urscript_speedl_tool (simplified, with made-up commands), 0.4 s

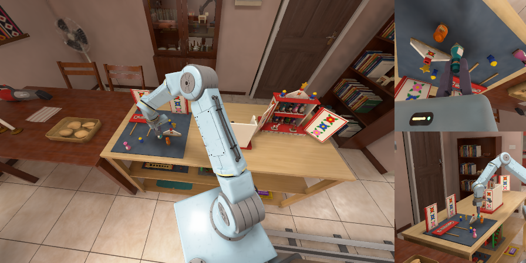R -236 584 505, 0 100 0, -78 0 -62, 13. Base. Head -19 49. Camera 710, 0 76 65, 100 0 0

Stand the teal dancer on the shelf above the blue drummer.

speedl(in_tool([0.060, -0.111, -0.175, 0.01, -0.01, 0.71]), a=5)
rq_move(255)
set_base([0.000, 0.000, 0.000])
set_head([0.00, 0.00])
